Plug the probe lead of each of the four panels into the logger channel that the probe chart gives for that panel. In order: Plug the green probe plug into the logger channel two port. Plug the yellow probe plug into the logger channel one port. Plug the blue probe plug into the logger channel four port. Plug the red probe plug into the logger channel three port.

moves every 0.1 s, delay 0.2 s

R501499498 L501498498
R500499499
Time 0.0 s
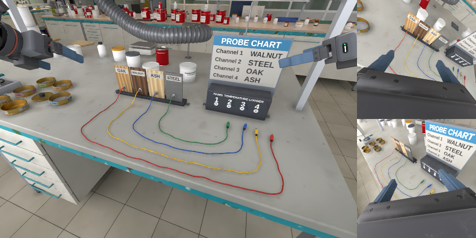C536 R575535362451549572582496558110e660611283 L417543377524559577597479487110e321594291

R498502502499501500500
R495507506497503500500e498499504
R491512511495505501500e498496506 L500499499
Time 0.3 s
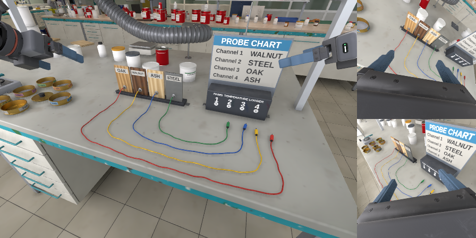C536 R575535362451549572582496558110e660611283 L417542377524559577597479487110e321594291

R488517515493508501500e497495508
R486523519492510500500e496494510
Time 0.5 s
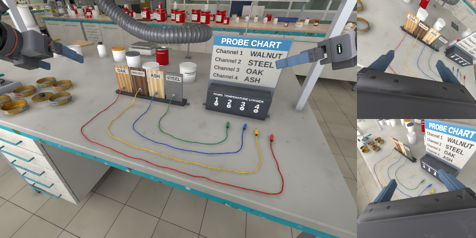C536 R573537365453551572583498555110e660610285 L417542377524559577597479487110e321594291

R484528521491512500500e496492511
R482533523491514500500e495491513
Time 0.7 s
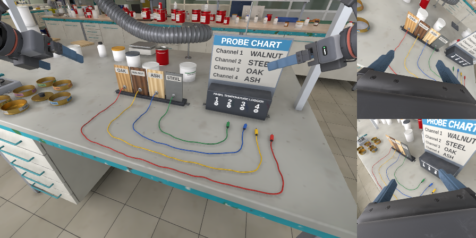C536 R571540368456554572586501551110e660609286 L417543377524559577597478487110e321594291

R482537524491516500500e494489514
R483539522492517499500e496488513
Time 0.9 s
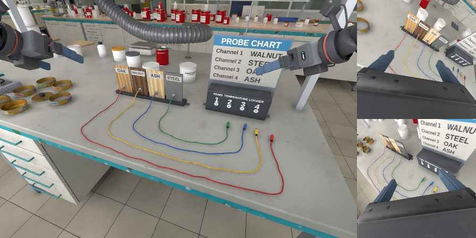C536 R566549374464560572591505541110e658606290 L417543377524559577597479487110e321594291

R484543522493518498500e495487514
R486543519495518498500e494487514
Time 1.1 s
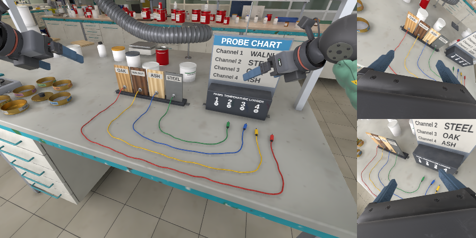C536 R562557380473565571595507529110e658603292 L417543377524559577597479487110e321594291

R488544517497518498500e494487513
R491542515498518497500e494487513
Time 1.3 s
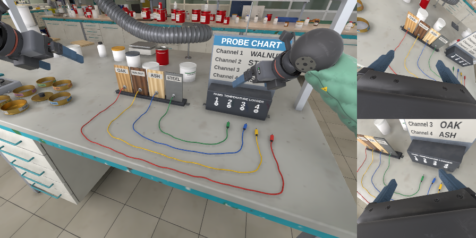C536 R560564383481568571598507519110e657602294 L417543377524559577597479487110e321594291

R495539513500517497500e495486512
R497537510501516497500e495488511 L501498498
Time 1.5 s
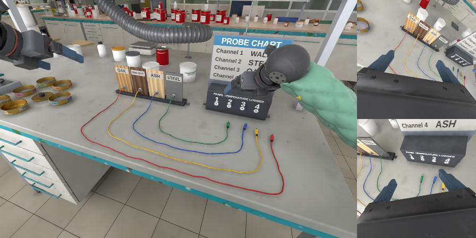C536 R557574387492570571600506505110e656599296 L417543377524559577597479487110e321594291

R499532507502514498500e496491509
R500526505503511498500e496492508
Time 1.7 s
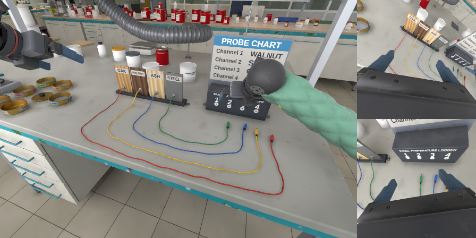C536 R555584391504570571600503492110e656596299 L417543377524559577597479487110e321594291

R502522504503509498500e496493507
R502517503503507498500e496494506
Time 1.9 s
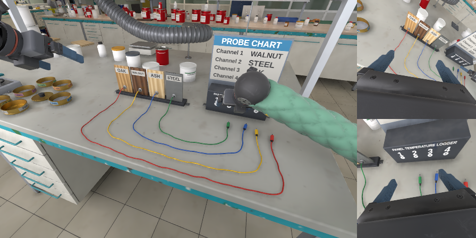C536 R555593393514568571598502479110e655592301 L417543376524559577597479487110e321594291

R501511501502505499500e497496505
R501506500501503499500
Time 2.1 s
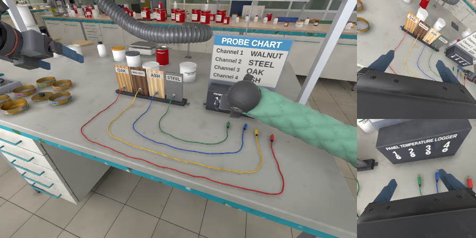C536 R555596394519567572597501474110e655591301 L417542376524559577597479487110e321593291

hold
hold
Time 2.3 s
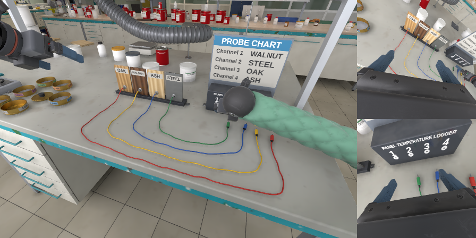C536 R555599395522566572595500470110e654590302 L417542376524559577597479487110e321594291

hold
hold
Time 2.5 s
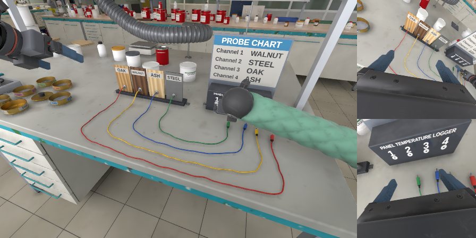C536 R556600395524565572595500469110e654590303 L417542376524559577597478487110e321593291

hold
R501498498
R501497497
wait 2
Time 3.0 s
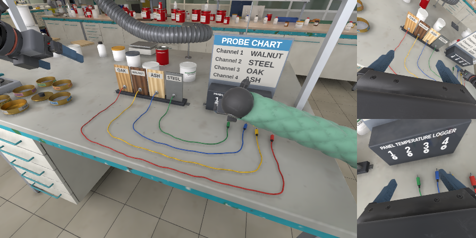C536 R556599395524565572595500469110e654590302 L417542376524559577597478487110e321593291

R501499499500500500460
R501503500500500500460
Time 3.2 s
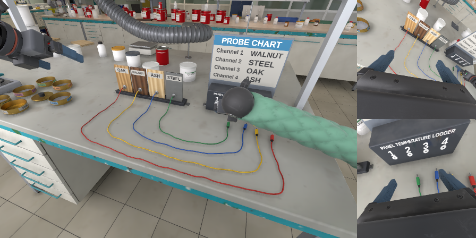C536 R556599394524565572595500469110e654590302 L417542376524559577597478487110e321593291

R501507501500500500460
R501511502501500500460
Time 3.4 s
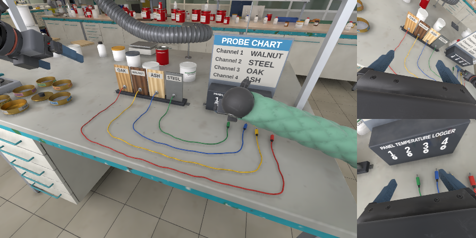C536 R556599394524565572595500469107e654590302 L417542376524559577597478487110e321593291

R500512503501500501460
R500513503
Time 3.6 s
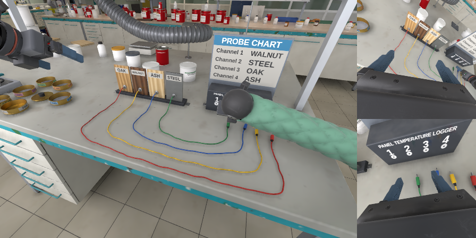C536 R556602395524565572595500469070e654590302 L417542376524559577597478487110e321593291

R501512503
R501512503
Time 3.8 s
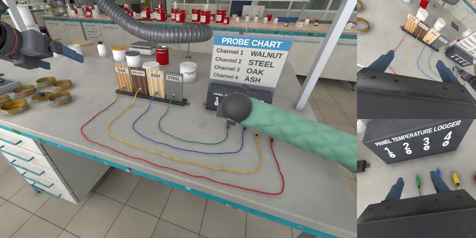C536 R556606396523565572595500469047e654593301 L417542376524559577597478487110e321593291

R501513503500500500492
R500514502
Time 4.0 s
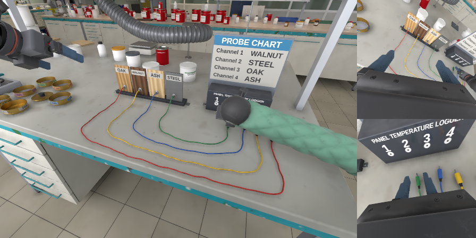C536 R556608397523565572595500469035e654594301 L417542376524559577597478487110e321593291

R500514500
R501512499
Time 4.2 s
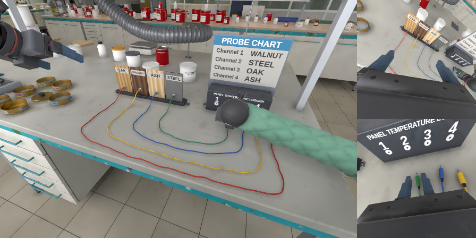C536 R556612398523565572595500469026e653596301 L417542376524559577597478487110e321593291

R501509499e499503499
R500505499
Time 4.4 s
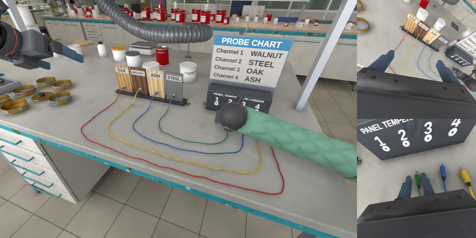C536 R556614398523565572595500469026e653597300 L417542376524559577597478487110e321593291

R500500499500500500497
hold
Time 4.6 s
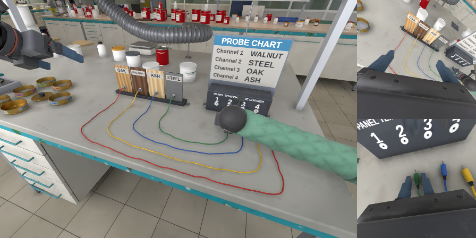C536 R556617398523565572595500469026e653599300 L417543376524559577597479487110e321594291

R501499499500499500477
hold
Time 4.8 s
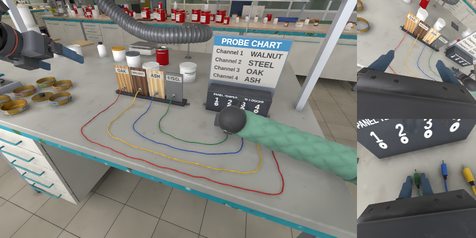C536 R556617398523565572595500469023e653598300 L417543376524559577597478487110e321594291

hold
hold
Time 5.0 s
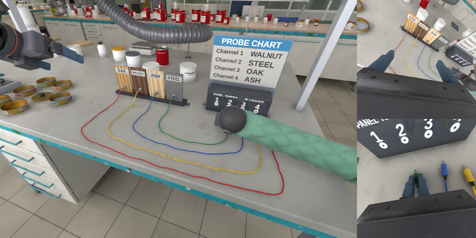C536 R556617398523565572595500470012e654598299 L417543376524559577597478487110e321594291

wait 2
R501492499501501500500
R501486501
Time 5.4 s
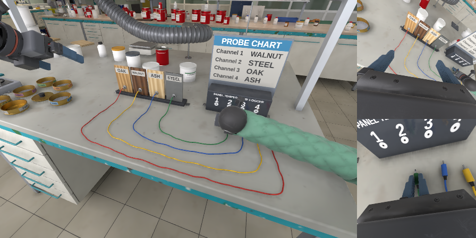C536 R556617398523565572595500470012e654598299 L417543376524559577597478487110e321594291

R500481506501501500500
R500480511501502500500
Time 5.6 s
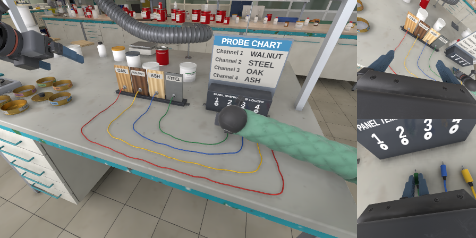C536 R556615398523565573595500469012e653598300 L417543376524559577597478487110e321594291

R501483516
R503488520501502499500
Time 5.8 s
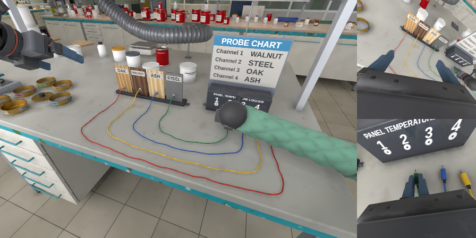C536 R556612400524564573595501468012e653597301 L417543376524559577597479487110e321594291

R503493519
R502495517501501500500
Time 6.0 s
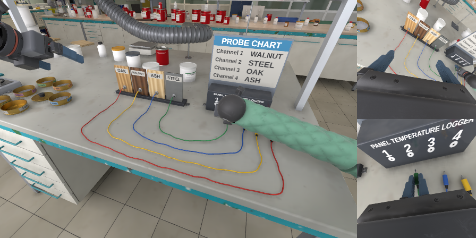C536 R556609404525564572594500467012e651595303 L417543376524559577597478487110e322594291

R503497513
R503497508
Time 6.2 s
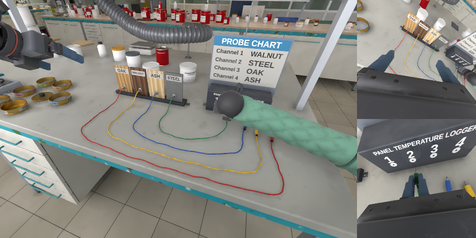C536 R557608409526564572594500466012e650594305 L417543376524559577597478487110e322594290

R502498504
R501498502
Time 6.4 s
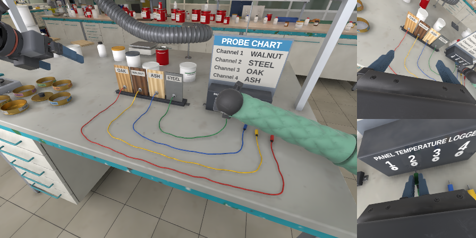C536 R557608411526564573594500466012e649594306 L417543376524559577597479487110e322594290

hold
hold
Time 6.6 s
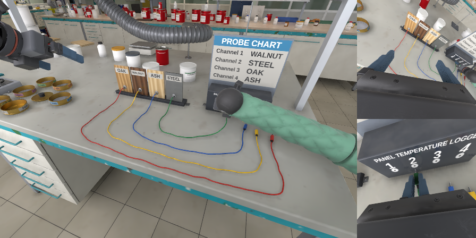C536 R557608412526563573594500466012e648594306 L417543376524559577597479487110e321594290

hold
hold
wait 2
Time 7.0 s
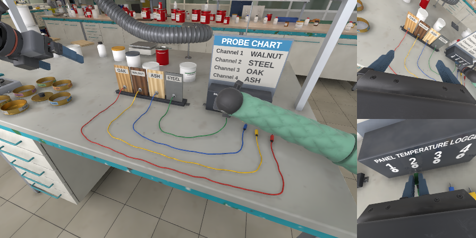C536 R557607413526563573594500466012e648594306 L417543376524559577597478487110e321594290

hold
R501499500
R502500501500501500500
R502499502
R502498502
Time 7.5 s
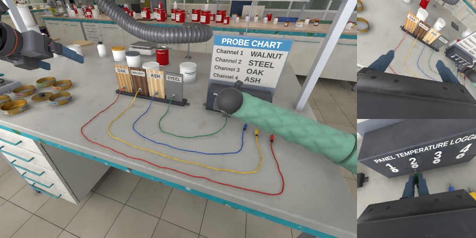C536 R557608413526563573594500466012e648594307 L417543376524559577597478487110e322594290

R502498503e498498503
R503499503e498497503
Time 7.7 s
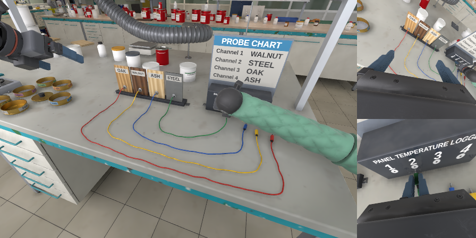C536 R558608413527564572594500465012e648594307 L417543376524559577597478487110e321594290

R503499504
R502499504
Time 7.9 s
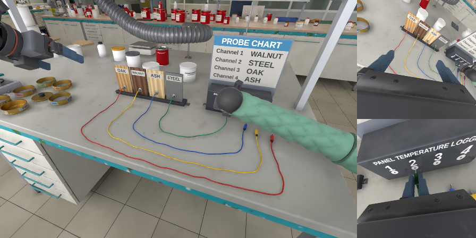C536 R558608414527563572594500465012e648593307 L417543376524559577597478487110e321594290

R502498502
hold
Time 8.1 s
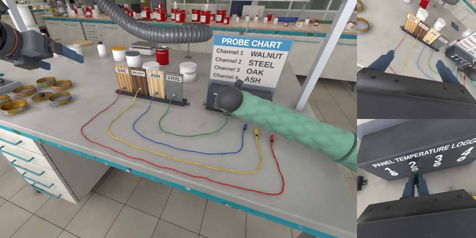C536 R559608415527563572594500465012e648592307 L417543376524559577597478487110e321594290

R501499500
hold
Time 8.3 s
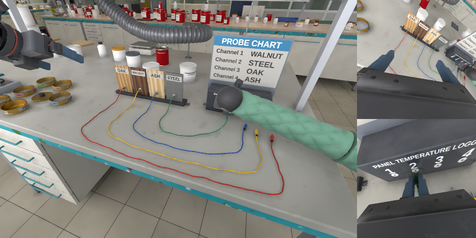C536 R559608416527564572594500465012e648592307 L417543376524559577597478487110e322594291

R501499501
R503499504
R504499507
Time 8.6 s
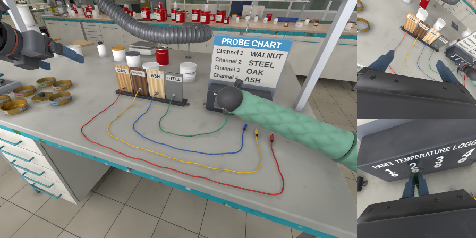C536 R559608416527564572594500465012e648592308 L417543376524559577597479487110e322594291

R504499507
R505499508
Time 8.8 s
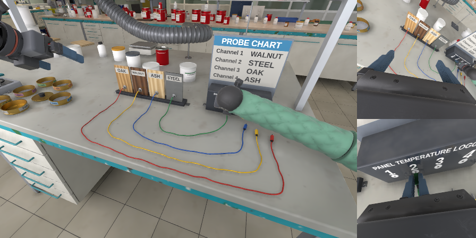C536 R559608417527564572594500465012e648592308 L417543376524559577597478487110e322594291

R504499508
R503499505
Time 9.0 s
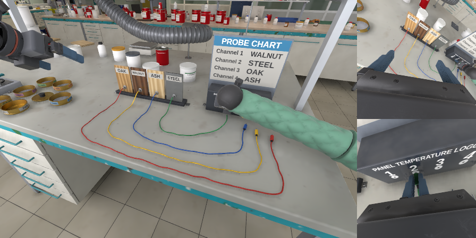C536 R559608418527565572594500465012e648592308 L417543377524559577597478487110e322594291

R502499501
R501499498
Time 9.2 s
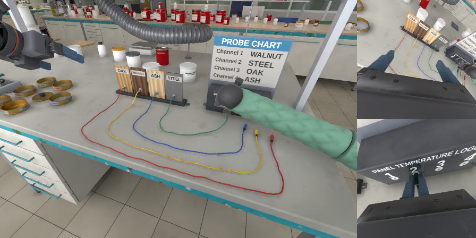C536 R560608419527565572594500465012e648592309 L417543377524559577597478487110e322594291

R500499497
hold
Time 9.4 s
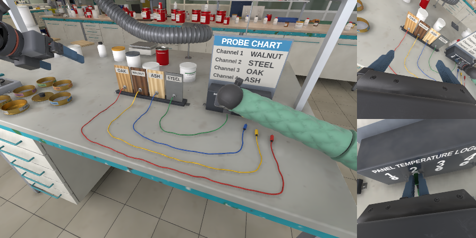C536 R560608419527564572594500465012e648592308 L417543377524559577597478487110e322594291

hold
R500499497500500500515
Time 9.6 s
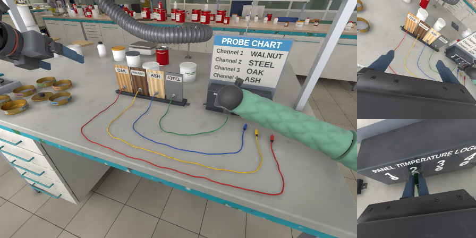C536 R560608418527563572594500465012e648592308 L417543376524559577597479487110e321594290

hold
hold
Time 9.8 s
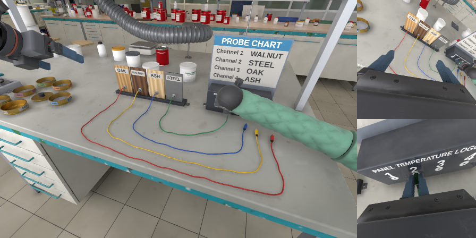C536 R560608418527563573594500465012e648592308 L417543376524559577597479487110e321594290

R501498498
R501495496
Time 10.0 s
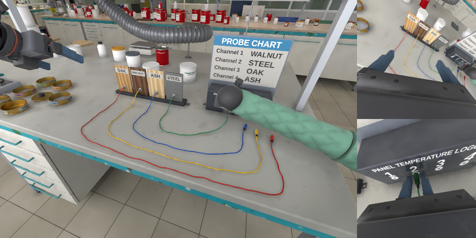C536 R559608418527563573594500465027e648592308 L417543376524559577597478487110e322594290

R500490491
R502486483499499500500
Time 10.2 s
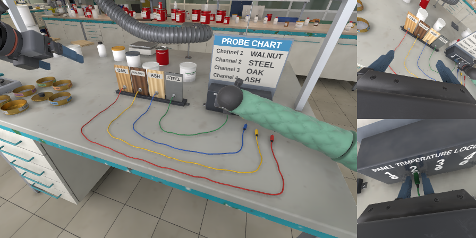C536 R560608418527563573594500465027e648592308 L417543376524559577597478487110e321594290

R506486476
R514488470500499501504
